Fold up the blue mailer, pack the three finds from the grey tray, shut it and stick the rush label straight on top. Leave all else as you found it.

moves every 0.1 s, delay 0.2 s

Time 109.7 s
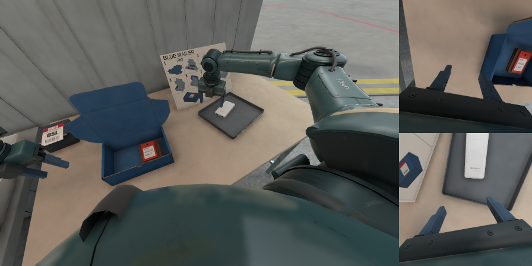C550 R517601387507598519594500465090e575538336 L384600296515597516589479540060e370545212 E472550

R534512534500512500500
R529510529501510500500
R517506517501506500500
hold
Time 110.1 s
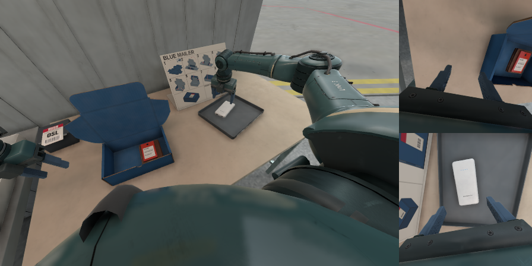C550 R533606403511598517585500447090e573540336 L384600296515597516589479540060e370545212 E472550

R500500500
hold
hold
hold
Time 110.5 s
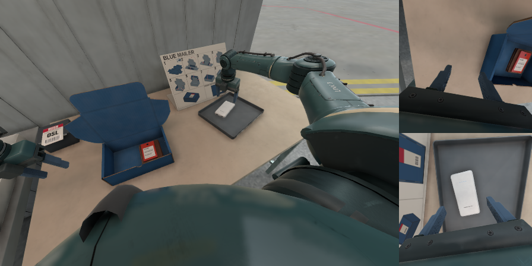C549 R537608407512598517582500443090e572542337 L384600296515597516589479540060e370545212 E472550

R501510502
R503520504
R504528505
R503530505
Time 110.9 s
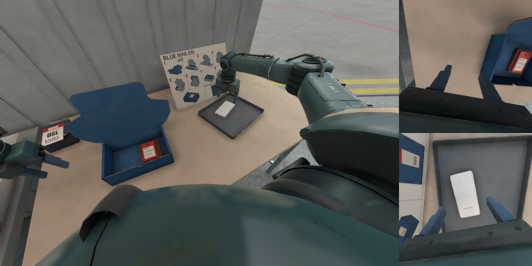C549 R538611408512598517582500443090e572542337 L384600296515597516589479540060e370545212 E472550

R502529503500500500500
R502525502
R501520501
R500515501
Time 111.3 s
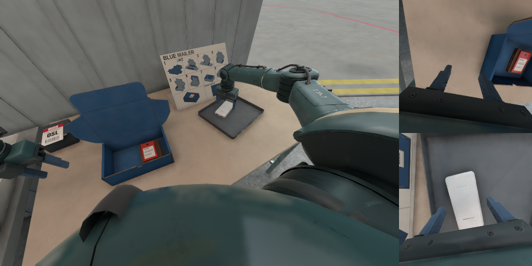C550 R539623409512598517582500443090e568549337 L384600296515598516589479540060e370545212 E472550

R500508500
R500503500
R500500500
R500500500500500500472
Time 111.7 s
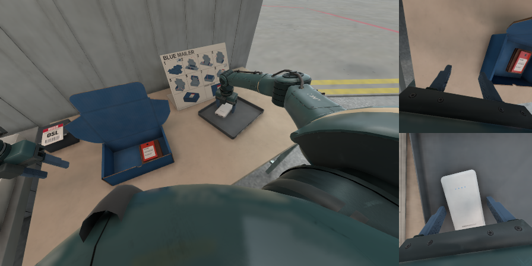C550 R540629410512598517582500443090e565552337 L384600296515598516589479540060e370545212 E472550

hold
hold
hold
hold
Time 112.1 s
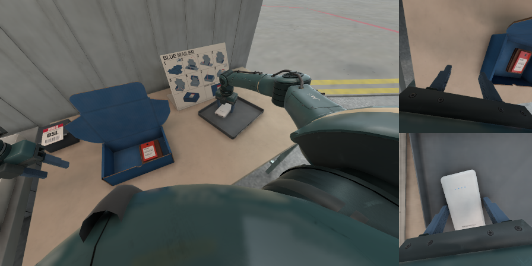C550 R539629410512598517582500443072e565552337 L384600296515598516589479540060e370545212 E472550

hold
R500500500500500500492
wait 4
R500488500
R500474500e509484501
R498460498e512478502
R496453495e514477500
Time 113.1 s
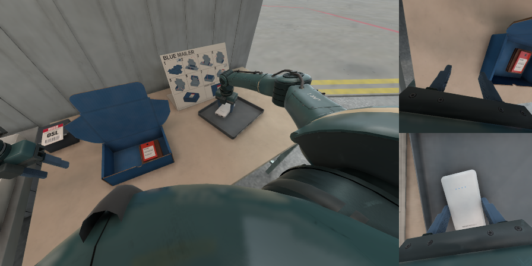C550 R539626409512598517582500443068e567549337 L384600296515598516589479540060e370545212 E472550

R494451491500499500500e515478498
R491455484500498500500e517479496
R483470473500495500500
R477487462499492500500
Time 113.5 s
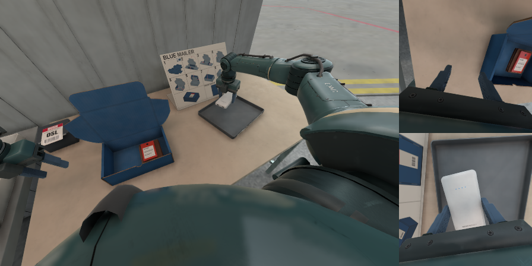C550 R538609407512598517582500443068e572542336 L384600296515598516589479540060e370544212 E472550

R474495457499490500500
R473498455500490500500
R473499455500490500500
R473500455499490500500
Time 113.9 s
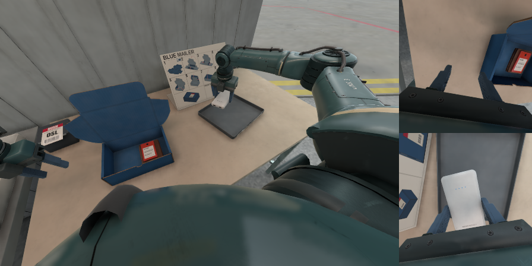C550 R529600392510598518588500452068e580537334 L384600296515598516589479540060e370544212 E472550

R473499456499490500500e498499501
R472499455500489500500e496498502
R472499455500489501500e494498503
R473500456499490500500
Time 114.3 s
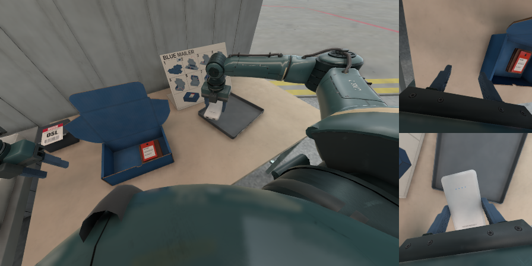C550 R517600373507598520594500466068e581537333 L384600296515598516589479540060e370544212 E472550

R473499456499490500500
R471499457500490500500
R466499461500490500500
R460499468500489500500e461501511
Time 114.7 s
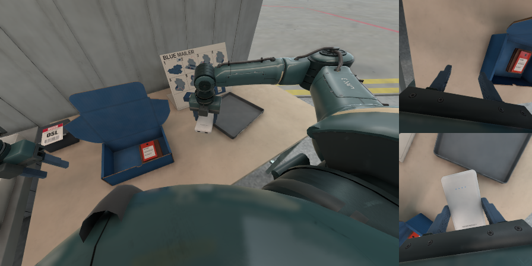C550 R505600353504598520598500482068e577537335 L384600296515598516589479540060e370544212 E472550

R455499476499489500500e455499510
R451499484499490501500e452500507
R449499487500490501500e450502504
R449500487500490501500e451500501
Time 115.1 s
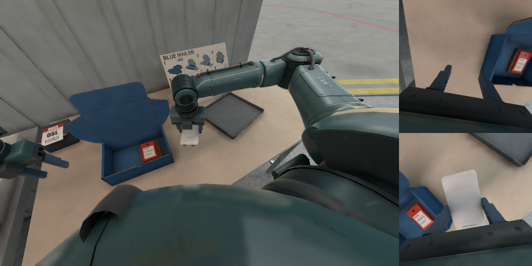C550 R488600339501598521600499498068e561538339 L384600296515598516589479540060e370545212 E472550

R449499487500490500500
R449498488500490500500
R450499488500489501500
R449499488500489501500
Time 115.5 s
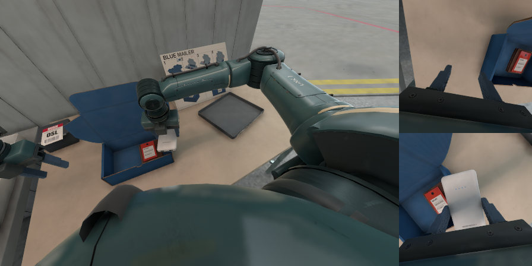C550 R466599333498598520599499513068e539538340 L384600296515598516589480540060e370544212 E472550

R449499488500490501500
R449499487500490501500e457499482
R449500487500490501500e456499478
R452503489500490500500e458503475
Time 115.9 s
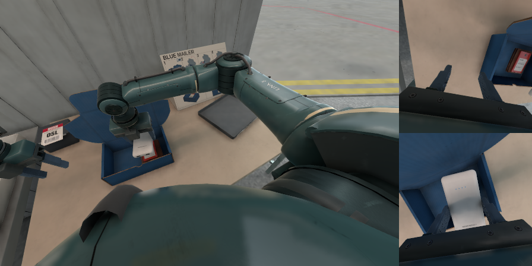C550 R443599328495598520596500528068e519540334 L384600296515598516589480540060e370544212 E472550

R466520492500493501500e471512480
R481538496501496501500e485519486
R493546499
R499545500
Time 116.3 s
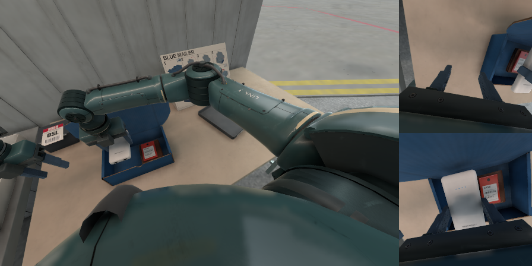C549 R424603323492598518591500541068e502542325 L384600296515597516589479540060e371545212 E472550

R501536500
R501526500
R501520501
R501517500500500500512
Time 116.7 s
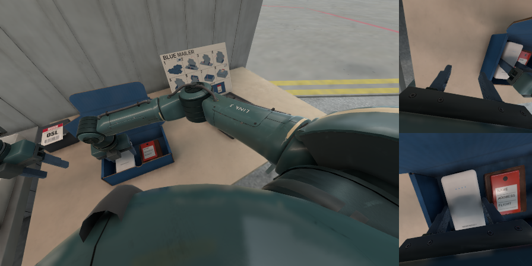C550 R422622322491598519591500542068e499552321 L384600296515598516589479540060e370544212 E472550

R500510500
hold
hold
R500498500
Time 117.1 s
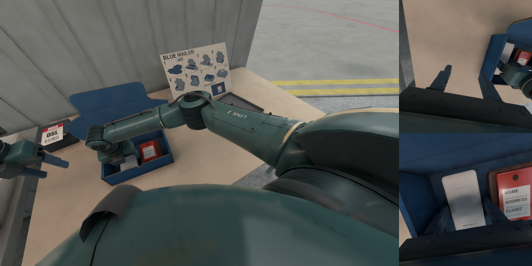C550 R422629322491598519591500542079e499556319 L384600296515598516589479540060e370544212 E472550

R500490500
R500480500e500487505
R500471500e502482507
R501466500e504481508
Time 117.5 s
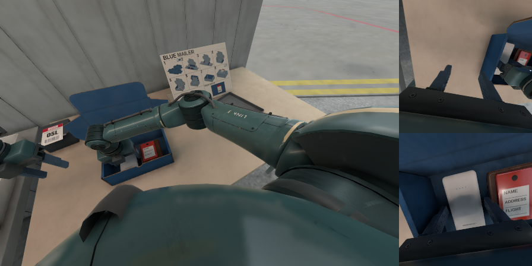C550 R422627322491598519591500542080e499555319 L384600296515597516589479540060e370544212 E472550

R501463501e502480507
R500462501
R500467500
R500475500
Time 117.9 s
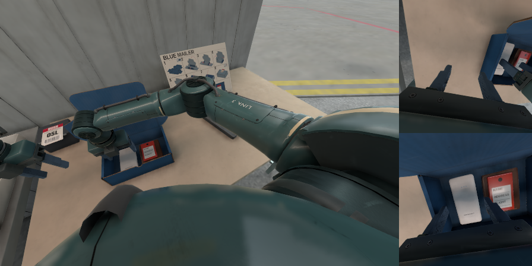C550 R422613322491598519591500542080e500547323 L384600296515598516589479540060e370545212 E472550

R500487501
R500496500
hold
hold
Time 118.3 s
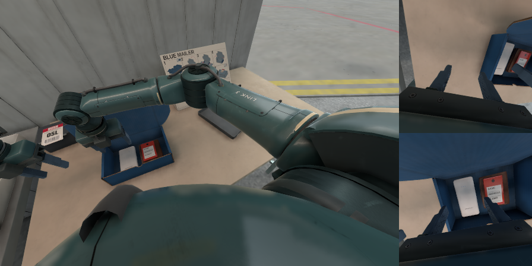C550 R422602323491598519591500542080e500542324 L384600296515597516589479540060e370544212 E472550

B500501500
B497506496
B493513490
B489520485
B488523483
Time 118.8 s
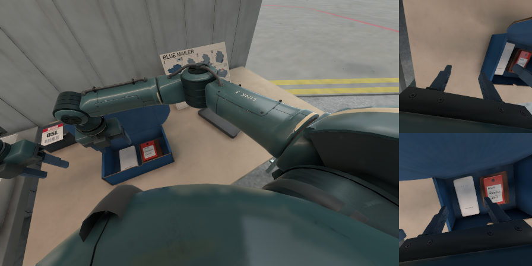C550 R422602322491598519591500542080e500541324 L384600295515598516589480540060e371544212 E472550

B490520485
B494513490
hold
hold
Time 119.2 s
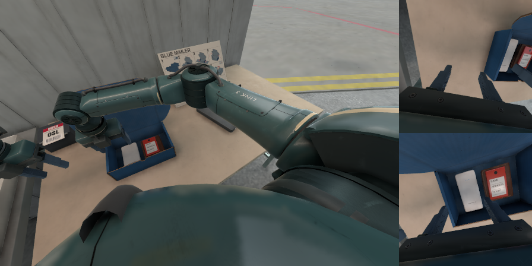C549 R422602323491598519591500542080e501542325 L384600296515597516589479540060e371544213 E472550

hold
hold
hold
E501500
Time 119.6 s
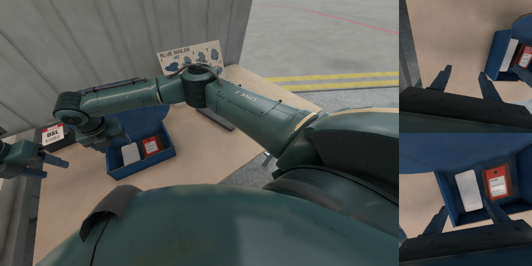C550 R422602322491598519591500542080e500542324 L384600296515598516589479540060e370544212 E472550

E516499
E545497
E579494
E605492
E615491
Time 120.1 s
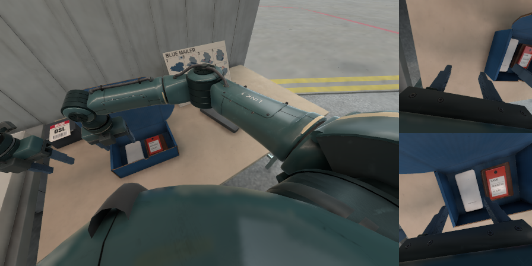C549 R432602330493598520595500533080e510542323 L392600307517598515593479531060e369545226 E478550

E606492
E579494
hold
hold
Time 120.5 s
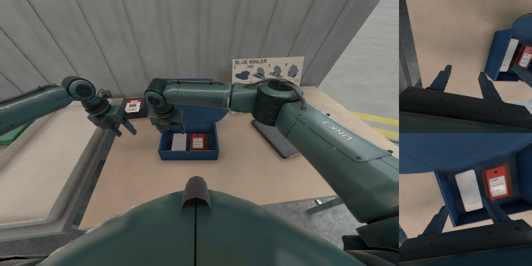C547 R478602349502598521600500491080e547542311 L432601344521598506597479490060e378545279 E502548

hold
hold
hold
hold
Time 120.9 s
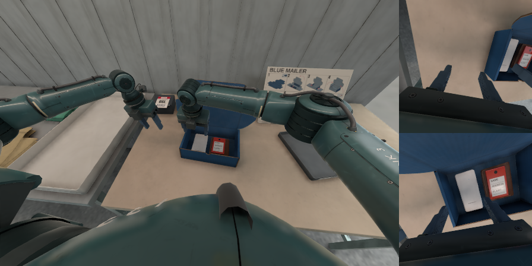C547 R497603351505598520597500476080e558543302 L451601353522597503595479475060e387545297 E511547

hold
R515497496504492503460 L503497507505509495460
R531495491507484505460 L506494514509519490460
R541492487510479507460 L508492518512524487460
R543491485511477508460 L509491520513526485460
R544491484511476508460e572498469 L508490520514527484460
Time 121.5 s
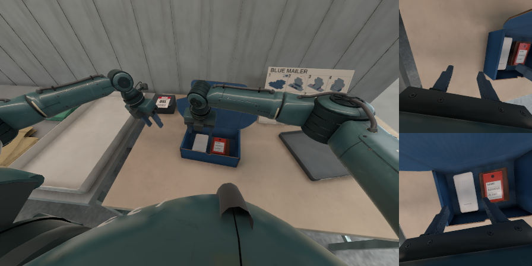C547 R503602349499597526599504488070e571542301 L452600357530595506588475461049e387546296 E511547

R543492483510476507460 L509490519515528485500
R544491482510476507460 L509490519515528485500
R544491483511476508466 L508490518514528485500
R544491483511475508500 L508490517514528485500
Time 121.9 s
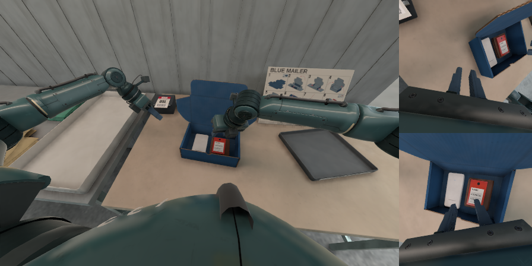C547 R522597342477590538596515525034e602542288 L455596365554584508558470425013e387549297 E511547

R544491482510475508500 L508490517515527485500
R542492484510476507500 L507491516514526485500
R540491488510477507500 L506491515513524487500
R539492500510478507500 L504493512511520489500
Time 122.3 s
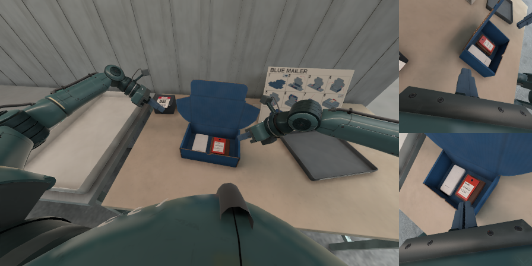C547 R542593334452579538578518560000e624543264 L459591373573569498516480403000e395554303 E511547

R538492516511478507500 L503495508508515492500
R533493530510478507500 L502497505505508495500
R527494540509480506500
R522495542508483505500 L499500501500501500500
